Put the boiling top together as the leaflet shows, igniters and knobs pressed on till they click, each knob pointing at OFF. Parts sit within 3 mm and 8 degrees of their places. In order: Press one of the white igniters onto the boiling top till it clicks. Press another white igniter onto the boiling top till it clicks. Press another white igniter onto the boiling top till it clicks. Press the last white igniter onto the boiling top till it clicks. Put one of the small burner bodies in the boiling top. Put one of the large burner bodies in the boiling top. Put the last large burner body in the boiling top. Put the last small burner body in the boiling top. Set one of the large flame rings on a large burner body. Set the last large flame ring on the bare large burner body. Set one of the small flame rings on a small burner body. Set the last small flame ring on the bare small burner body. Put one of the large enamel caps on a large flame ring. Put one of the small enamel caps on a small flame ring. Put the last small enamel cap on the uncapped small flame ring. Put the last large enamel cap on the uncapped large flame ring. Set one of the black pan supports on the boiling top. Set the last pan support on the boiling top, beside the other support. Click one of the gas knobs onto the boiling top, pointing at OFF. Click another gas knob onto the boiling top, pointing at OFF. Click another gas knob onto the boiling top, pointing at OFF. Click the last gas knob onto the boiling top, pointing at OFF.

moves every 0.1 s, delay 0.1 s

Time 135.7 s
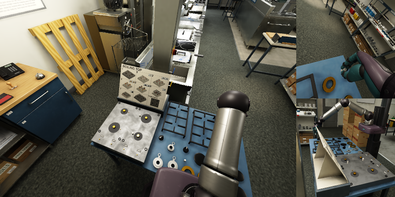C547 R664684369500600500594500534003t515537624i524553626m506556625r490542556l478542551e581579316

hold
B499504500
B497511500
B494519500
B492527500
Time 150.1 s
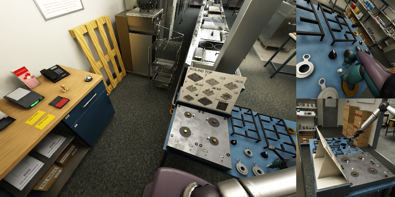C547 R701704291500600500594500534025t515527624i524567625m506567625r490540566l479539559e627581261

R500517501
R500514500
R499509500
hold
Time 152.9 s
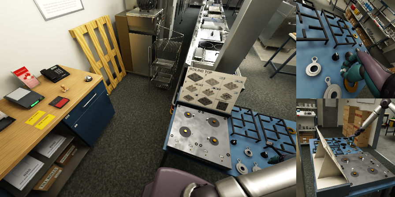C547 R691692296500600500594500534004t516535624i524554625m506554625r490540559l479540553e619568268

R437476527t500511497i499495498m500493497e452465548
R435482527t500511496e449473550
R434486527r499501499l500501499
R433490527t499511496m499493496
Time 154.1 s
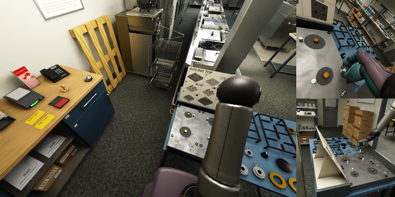C547 R622684325500600500594500534003t516536624i524553625m506553625r490542556l478541551e559554307

R433501528
R433502528
R434503528
R436505528
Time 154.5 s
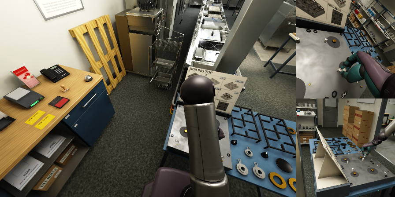C547 R603684333500600500594500534003t516536624i524553625m506553625r490542556l478541551e532558310

R440507526
R454512519
R471515511
R487513505t498510497i499497499r500501500
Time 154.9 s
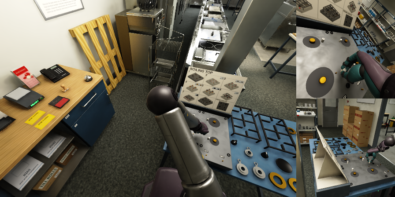C547 R586688341501600500594499534003t516536624i524553625m506553625r490542556l478541551e511567308

hold
hold
Rt498508498
Rt498506498i500498499m500494497
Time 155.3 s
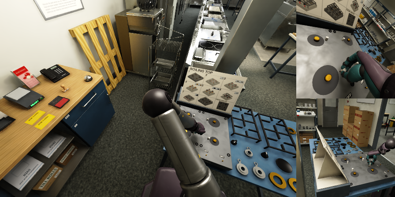C547 R584690341500600500594500534003t515536624i523553625m506554625r490543556l478541551e509569308

hold
Rt498507498
hold
R503500498
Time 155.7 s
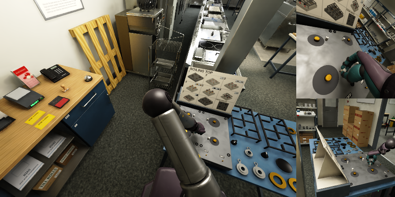C547 R584690341500600500594500534004t515535624i524553625m506554625r490543556l478541551e509569308

hold
hold
hold
hold
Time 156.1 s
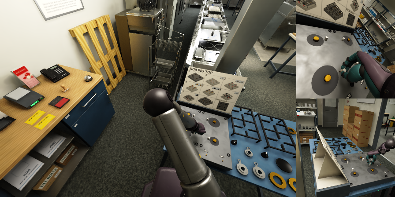C547 R585690341500600500594500534004t515535624i524553625m506554625r490543556l478541551e510569308

R502503498
R504506498
R504506498
hold
hold
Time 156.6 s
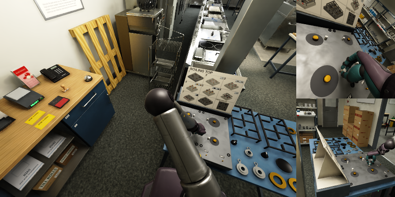C547 R586692341500600500594500534004t515535624i524553625m506554625r490543556l478541551e511570310

hold
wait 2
Rt499508498i499500500
hold
hold
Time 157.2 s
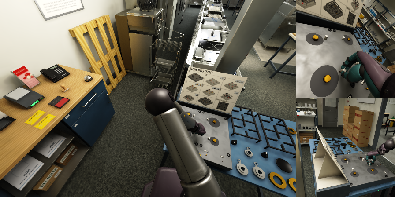C547 R586692341500600500594500534004t515535624i523554625m506554625r490543556l478541551e511570310

R500499500
hold
hold
hold
R500500499
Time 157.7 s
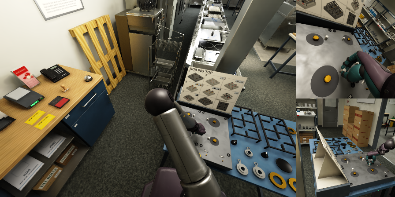C547 R586692341500600500594500534004t515535624i523554625m506554625r490543556l478541551e511570310

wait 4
R501499499
hold
hold
hold
R500500498
R500502498
R500504498
R500506499
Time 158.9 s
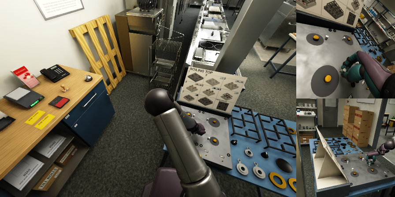C547 R586692341500600500594500534004t515535624i523554625m506554625r490543556l478541551e511570310

R501506499
R501505499
R501503498
hold
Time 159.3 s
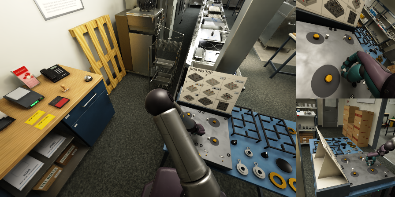C547 R586694341500600500594500534004t515535624i523554625m506554625r490543556l478541551e511572311

hold
hold
R500500499t501510497i499496499
R500502499t502515494i499493497m500492496
R500505499t502516494m500491496
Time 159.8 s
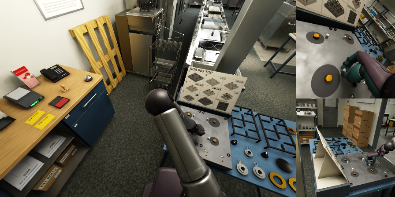C547 R586694341500600500594500534003t516536624i523554625m506554625r490543556l478541551e511572311

R501507499
R500509499t501516494i498493497
R500509499t501519493i498492497m499490495
R500509499t501521491i498491496m499489494
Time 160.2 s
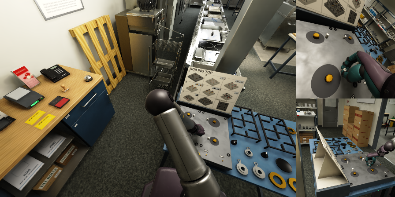C547 R586696341501600500594499534002t517537624i524553624m506554625r490543556l478541551e512573312

Rt501522491i498490496m499488494
R500509499
hold
R499509499
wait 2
R500499499t500512496i498496498m499494497
R499499499t500499500i500499500m500499500
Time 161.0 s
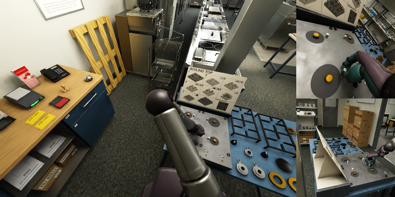C547 R586696342501600501594499534001t517536624i524552624m507553624r490543556l478541551e512573313

Rt500498500i500502500m500502500
R500499499t500496500i501504500m500504500
R502491498t500490500i502512500m500514500r500499502l500499501
R507482497t499477500i502525500m500528500r500498504l501497503
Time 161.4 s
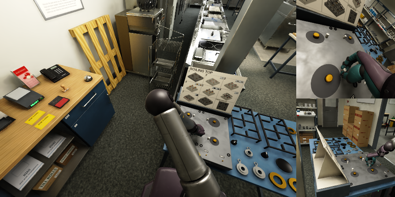C547 R586695341500600500594500534008t517533624i525555624m506557625r490543556l478541551e511572311

R523476491t499478500i499525501r500499503l501498505
R540476486500501500500t499485500i499519501m500517500r500499506l500499503
R556481482500504500500i498508500m500506500l500500502
R563486479500506500500i499503500r500499505l500500502
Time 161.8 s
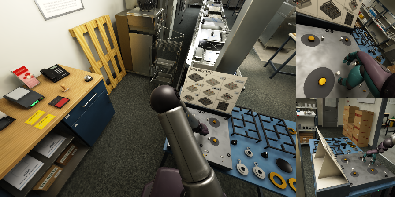C547 R594688339500600500594500533059t515510624i525583625m507584625r490541562l478539555e523564311

R565491478500507500500r500500502
R565493478500507500500r500500502l501500502
R566496478500507500500l501500502
R567497478501508500500
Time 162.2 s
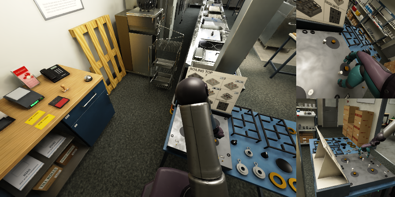C547 R615685332500600500597500526061t515509624i524585625m507585625r490540566l479539558e544560313

R567498477501508500500l500500501
R567499477501508500500l500500501
R566501478500508500500
R566503478500508500500
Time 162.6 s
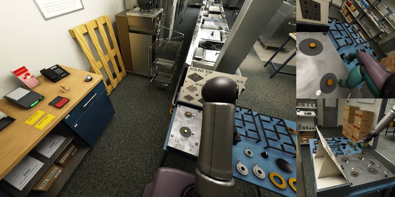C547 R638685325500600500599500517061t515509624i524585625m507585625r490540566l479539559e565560311

R565505479500508500500
R565507478500507499500
R565512478500507499500
R562518479500507499500
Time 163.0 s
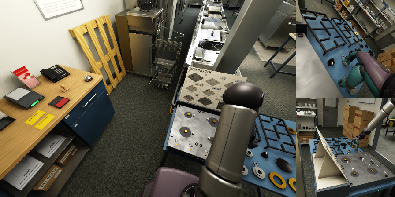C547 R660687318500600500600500508061t515509624i524585625m507585625r490540566l479539559e583565308

R556528481500507500500
R546536485
R529537490501503500500
R514532494
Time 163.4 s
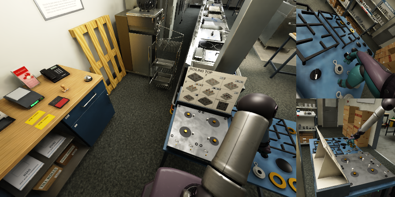C547 R678697313499600500600501501061t515509624i524585625m507585625r490540566l479539559e597577306

R504520498
hold
R499502499500500499500
R499499499
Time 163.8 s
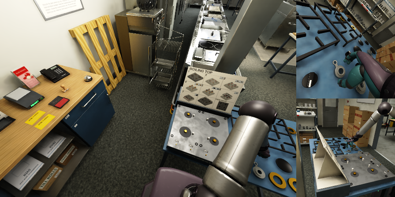C547 R681703312500600500600500500061t515509624i524585625m507585625r490540566l479539559e599582307

hold
hold
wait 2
R498499500
hold
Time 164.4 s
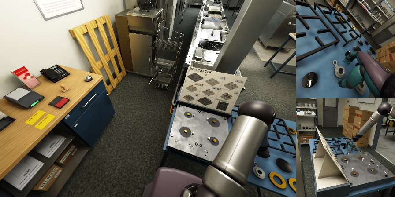C547 R681703312500600500600500500061t515509624i524585625m507585625r490540566l479539559e599582307

hold
hold
hold
R499504499
R500509499
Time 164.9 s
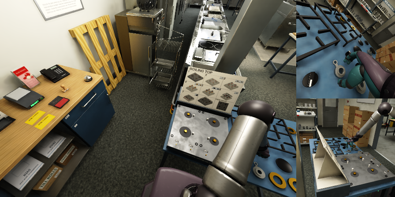C547 R680703312500600500600500500061t515509624i524585625m507585625r490540566l479539559e599582307

R500516499
R500520499
R500520499
R500516499500500500500
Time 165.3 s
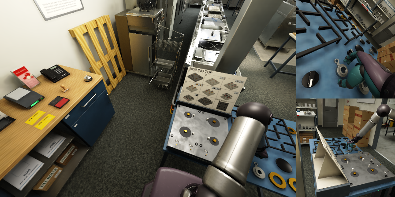C547 R681710312500600500600500500061t515509624i524585625m507585625r490540566l479539559e600587308

R500510499
hold
hold
hold
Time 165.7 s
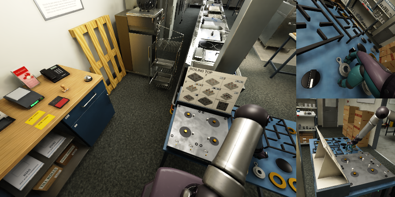C547 R681712312500600500600500500061t515509624i524585625m507585625r490540566l479539559e601590309

Rt500506500i500495500m500495500
hold
Ri500495500
Rt500504500i500495500m500496500
Rt500504500i500495500m500496500
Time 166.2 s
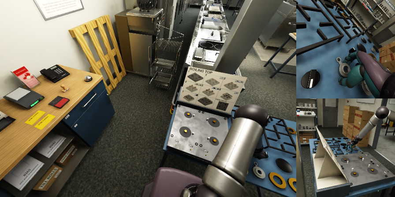C547 R681712312500600500600500500049t515515624i524578625m506579625r490540566l479539559e601590309

Ri500495500m500496500
Rt500504500i500495500m500496500
Ri500495500m500496500
Rt500499500i499500500m500496500
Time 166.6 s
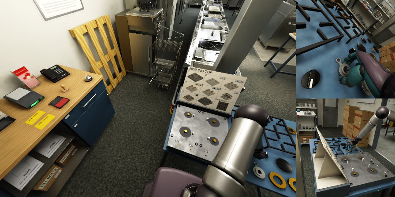C547 R681712312500600500600500500041t515518624i524573626m506575625r490540566l479539559e601590308

Rt500504500i499498500m500499500
Rt501514498i499494499m500496499r500500498l500501498
Rt501524495i499489498m500492498r500500497l501500497
R499497499t501525494i499488497m499490497l501501497
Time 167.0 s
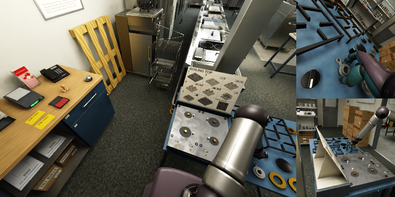C547 R681712312500600500600500500039t515520624i524573626m506574625r490540564l478539558e601590309

R499489499t502525494i499486497m499487497r500500497l501501497
R499478500500499500500t502524494m500487496r500500497
R496463501500495500500l500500498
R492454501500489500500m500488496r500500497l500500498
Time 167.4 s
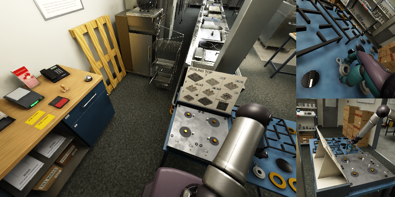C547 R680707312500600500600500502037t515520624i525571625m506573625r490540561l479540555e600584307

R488455501500483500500
R486462502500478500500r500501497l500501498
R484470504500476501500
R482474505500475500500
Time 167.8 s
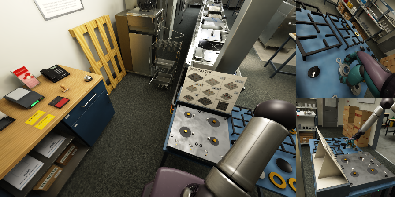C547 R676693313500600499597500524037t515520624i525571625m506573625r490541558l478541552e603568294

R479477506501475500500r500501498l500501499
R476480506501475500500
R475483506501475501500
R473486507500475501500t503525493r500501499
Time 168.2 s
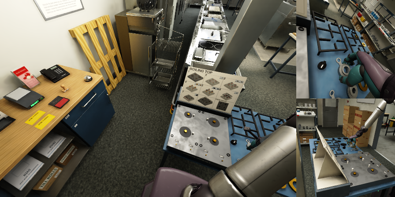C547 R669686315500600500586500551037t515520624i525571625m506573625r490542556l478542551e608558278

R472489507500475501500
R471491507501475500500
R471493507501475500500
R470494507501475500500
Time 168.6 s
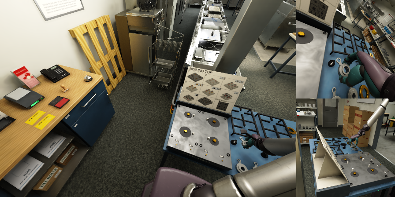C547 R659683318500600499568500574037t516520624i525572625m506573625r490543556l478542551e612556262

R470496508500475501500
R469498507500476501500
R470499507501476501500
R470499507501475501500
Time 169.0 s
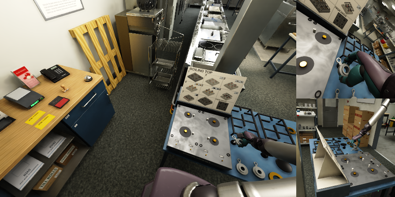C547 R649683320500600499544501590037t516520624i525572625m506573625r490543556l478542551e617559248

R470499507501475501500
R470499508501475500500
R470500508501476500500
R470500508501476500500e516541466
